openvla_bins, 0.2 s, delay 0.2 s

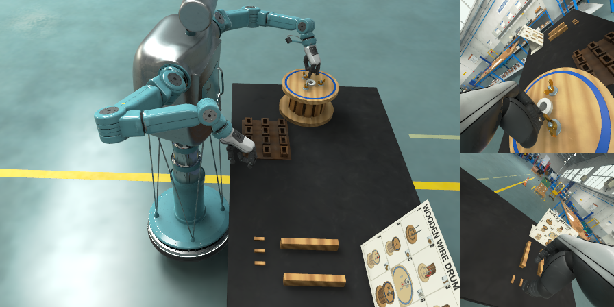R 36 30 1402, -2 72 70, 96 21 -19, 26, tips 16 18 124, 15 75 125, 6 43 74. L 367 -359 2015, -2 72 69, -47 -62 63, 0, tips 21 -44 80, 17 -46 124, 6 -43 74. Base. Camera 2157, 2 -72 -69

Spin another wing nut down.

128 128 128 128 128 128 67 128 128 128 128 128 128 128 128 128 119 121 135 128 128 128 0 128 128 128 128 127 128 128 128 128 128 128 128
